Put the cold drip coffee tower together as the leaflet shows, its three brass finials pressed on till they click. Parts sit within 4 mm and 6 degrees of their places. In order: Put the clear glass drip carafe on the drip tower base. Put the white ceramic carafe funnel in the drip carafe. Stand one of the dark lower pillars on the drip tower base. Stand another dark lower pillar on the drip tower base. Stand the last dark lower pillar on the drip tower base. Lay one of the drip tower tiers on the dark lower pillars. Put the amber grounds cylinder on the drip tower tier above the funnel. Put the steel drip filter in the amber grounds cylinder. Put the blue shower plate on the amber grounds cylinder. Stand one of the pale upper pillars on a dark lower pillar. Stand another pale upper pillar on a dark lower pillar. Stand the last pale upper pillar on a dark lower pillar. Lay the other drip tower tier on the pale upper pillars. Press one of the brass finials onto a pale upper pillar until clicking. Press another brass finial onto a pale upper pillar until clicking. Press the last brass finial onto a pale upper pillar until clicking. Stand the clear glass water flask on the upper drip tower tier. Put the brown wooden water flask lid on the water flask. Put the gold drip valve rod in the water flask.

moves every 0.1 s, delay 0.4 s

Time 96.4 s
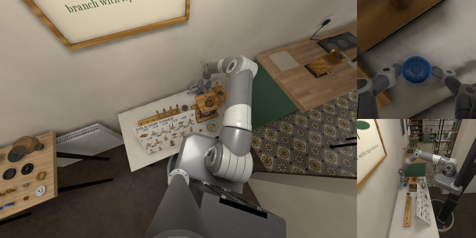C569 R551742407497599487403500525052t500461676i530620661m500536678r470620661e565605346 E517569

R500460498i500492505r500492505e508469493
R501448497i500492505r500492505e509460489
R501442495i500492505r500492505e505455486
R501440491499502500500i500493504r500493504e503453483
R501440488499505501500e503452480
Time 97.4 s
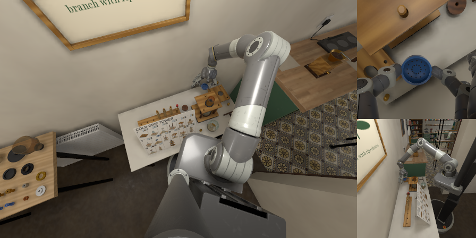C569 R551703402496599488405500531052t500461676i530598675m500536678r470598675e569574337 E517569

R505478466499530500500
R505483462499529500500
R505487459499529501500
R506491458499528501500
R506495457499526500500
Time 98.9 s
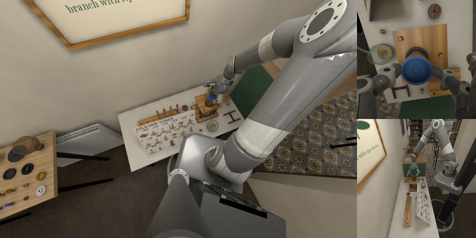C569 R556680361487599498484500599052t500461676i530598675m500536678r470598675e567534301 E517569

R500505500
R500505500
R500504500
R500504500
R500504500
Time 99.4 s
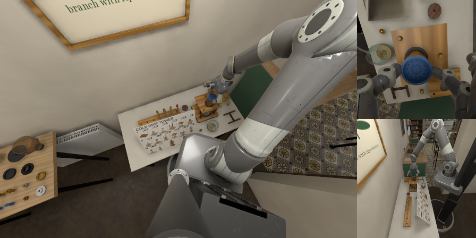C569 R556681362487599498484500599052t500461676i530598675m500536678r470598675e567535302 E517569

R500504500
R500504500
R500503500
R500502499
hold
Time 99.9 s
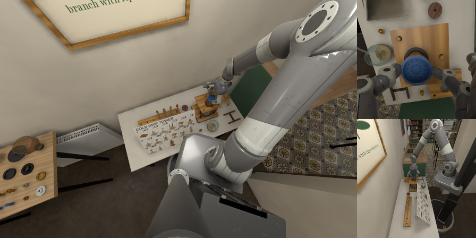C569 R556684362487599497484500599052t500461676i530598675m500536678r470598675e567536304 E517569

hold
Rt500509498i500499500m500486497r500499500
R500500500t500503499m500495499
Rt500499500i500501500m500501500r500501500
Rt500498500i500501500m500502500r500501500
Rt500497500m500503500
R500499499t500496500m500504500
R500493499t500492500i500513492m500508500r500513492
R498485500i500519488r500519488
R488476499500501500500i500519487r500519487
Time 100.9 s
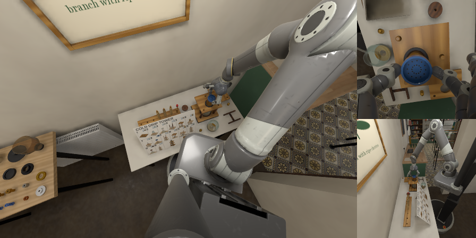C569 R556685362487599498484500599056t500460676i530598675m500539678r470598675e568537305 E517569

R475473496500503499500i500513490r500513490
R458483493500505498500i500508493r500508493
R444496491500506498500i500505495r500505495
R438506491500507498500i500503497r500503497
R438511491500507498500
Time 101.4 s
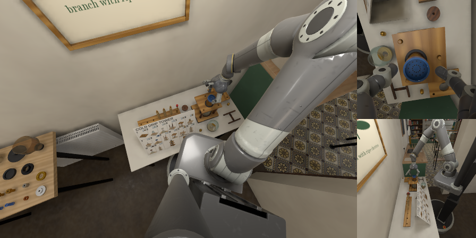C569 R552677361487599498485500599071t500452676i530617663m500546678r470617663e565533300 E517569

R439514491500507498500
R440515490500508498500
R439516490500508498500i500501500r500501500
R439515491501508498500
R439515491501508498500
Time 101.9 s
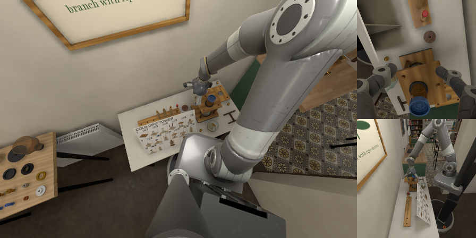C569 R522678357491600499498500600072t500452676i530624657m500547678r470624657e549530299 E517569

R440516490500507498500
R440516491500507498500
R441516491500507498500
R445516491500506498500
R451516492501504499500
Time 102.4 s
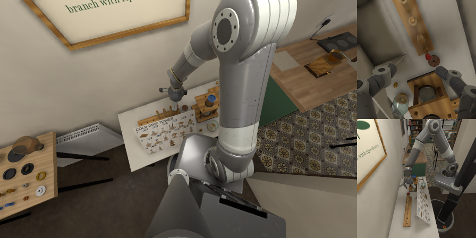C569 R488686351496600500514500599072t500452676i530625657m500547678r470625657e526535306 E517569

R465514495501503499500
R479510497
R491505499
R498502499500500501500
hold
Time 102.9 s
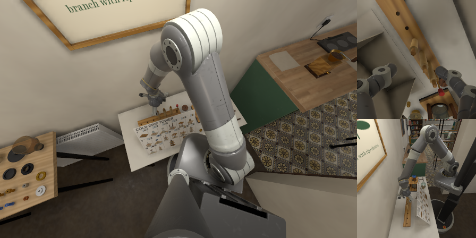C569 R459695347500600500525500597072t500452676i530625657m500547678r470625657e503545308 E517569

hold
R501505501t500504500m500496500
R502511501t500512500m500488500
R502519501t500512500
R501523501t500512500m500488500
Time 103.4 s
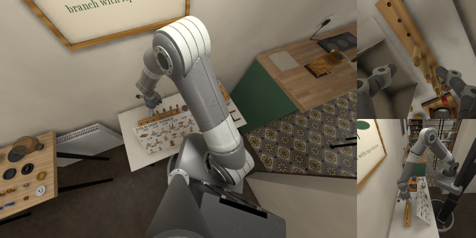C569 R455698346500600500526500597072t500452676i530625657m500547678r470625657e498548308 E517569

R500521500t500512500m500488500
R500516499t500502500m500497500
R501513499t500506499i500497502m500491498r500497502
R501510500t500501500i500500499m500499500r500500499
Rt500505499i500499501m500493499r500498501
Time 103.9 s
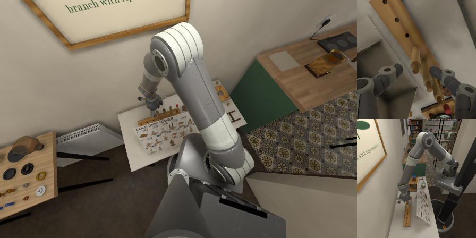C569 R455707347500600500526500597046t500464676i530625657m500533678r470625657e495553311 E517569

R500501500t500502500i500502498m500500501r500502498
Rt500503500i500500501m500497500r500501500
R500500500t500507499i500495505m500491498r500498503
Rt500500501i500501499m500499500r500500501
Rt500501501m500500501r500501499
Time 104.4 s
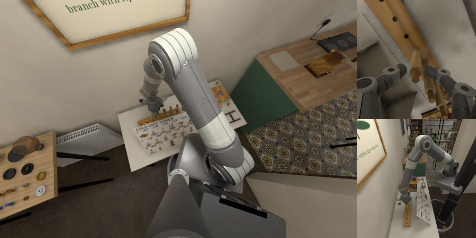C569 R455712346500600500526500597031t500470675i530624658m500525677r470623658e493557313 E517569

Rt500508501m500499502
Rt500506500m500498501
Rt500506498i500497502m500491497r500499500
Rt500510496i500493506m500482493r500496503
R500499500t500513495i500492506m500477491r500493505
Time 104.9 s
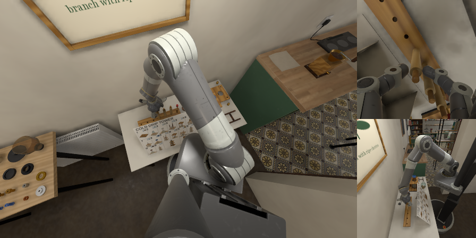C569 R455712347500600500526500597025t500474676i530624658m500522678r470623658e493557314 E517569

R500494500i500492506m500479492r500494505
R500488500t500513495i500492506r500496503
R501480500i500492505r500498501
R502472500i500492505r500498501
R504460500i500492505r500497502
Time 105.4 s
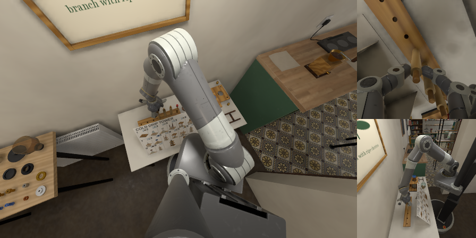C569 R455712347500600500526500597016t500479675i530617663m500518677r470612667e493557313 E517569

R506448500i500492504r500495503e526469482
R511441501i500492504
R518441501i500493504
R526443502r500497502
R534447504i500496503r500497502
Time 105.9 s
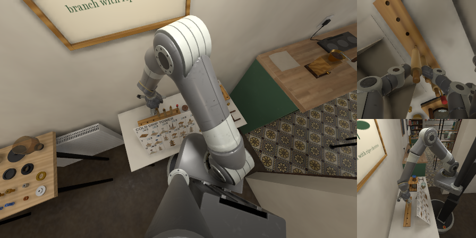C569 R456695347500600500526500597016t500479675i530605671m500518677r470608670e498548308 E517569

R543454505
R550462505r500500499
R556471505
R560478505r500499500
R562483506r500495502
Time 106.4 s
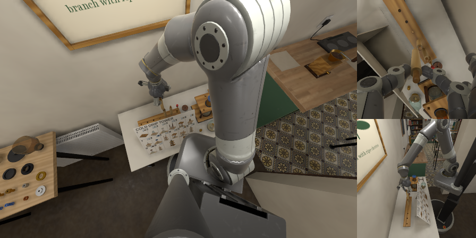C569 R470664348499600501525499597016t500479675i530596676m500518677r470602674e517530294 E517569

R563485507
R562485507r500495502
R562485506
R562484506
R563485506
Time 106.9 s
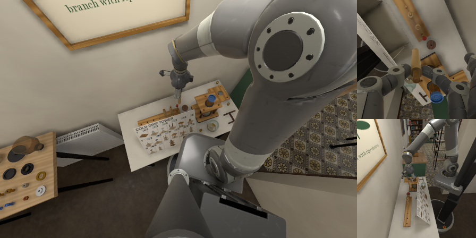C569 R501651351499600501525500597016t500479675i530595677m500518677r470599674e532522280 E517569

R563486506
R562489507
R562496507
R561508506
R553525506
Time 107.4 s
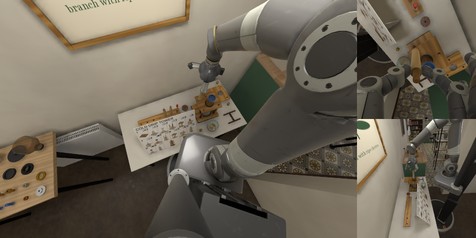C569 R536642354499600500525500597016t500479675i530595677m500518677r470596676e541519272 E517569

R543540504
R528548503
R515548502
R506538500
R501525499
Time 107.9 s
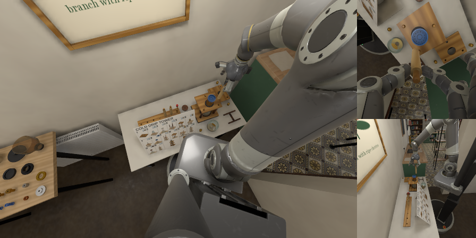C569 R567648357499600500525501597016t500479675i530595677m500518677r470595676e546521278 E517569

R499512500
hold
hold
hold
R500500500501500500500
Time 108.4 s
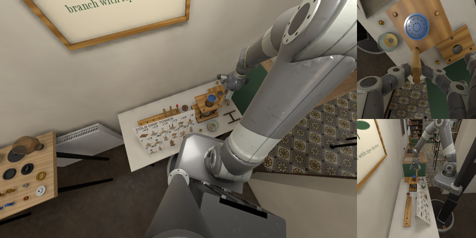C569 R574667358500600499525501597016t500479675i530595677m500518677r470595676e551527293 E517569

R499500500502500500500
R499500500502500499500
hold
R500501500
R500503500
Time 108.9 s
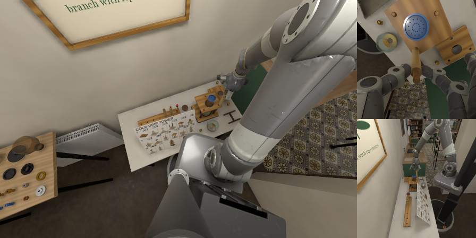C569 R574668358500600501525499597016t500479675i530595677m500518677r470595676e551527293 E517569

R500504500
R500504500
R500505500
R500505500
R500505500
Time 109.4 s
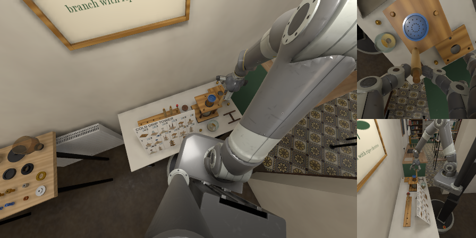C569 R574669358501600502525498597016t500479675i530595677m500518677r470595676e551527293 E517569

R500505500
R500504500
R500504500
R500505500
R500505500
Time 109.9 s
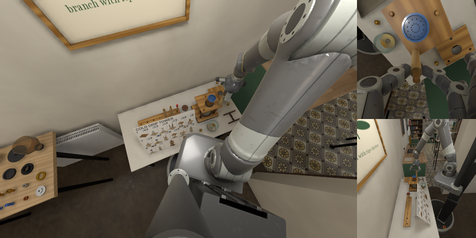C569 R574671358501600502525498597016t500479675i530595677m500518677r470595676e551528295 E517569

R500503500
hold
hold
Rt500507498m500489497
Rt500501500m500499500
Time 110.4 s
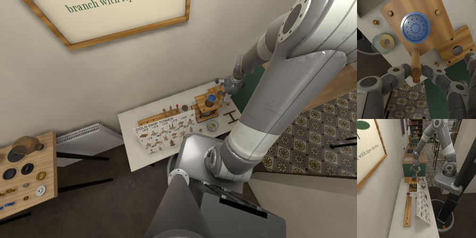C569 R574674358501600502525498597016t500479675i530595677m500518677r470595676e552529297 E517569

Rt500498500m500501500
Rt500497500m500502500
R500500500t500496499m500503499
R500499500t500495500i500508496m500505500r500508496
R500493500i500517491m500505500r500516491
R500485500i500517490r500517490
R497475500i500513491r500516490
R489471499i500506495r500512491
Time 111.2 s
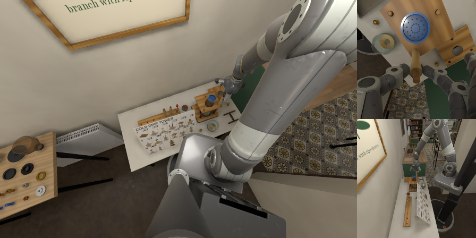C569 R574674358501600502525498597023t500475675i530595677m500521678r470596676e552529297 E517569

R469485498i500507495r500510492
R450503496i500508494
R441514496i500513489r500504497
R440517497499500501500i500509492
R442519496i500505496
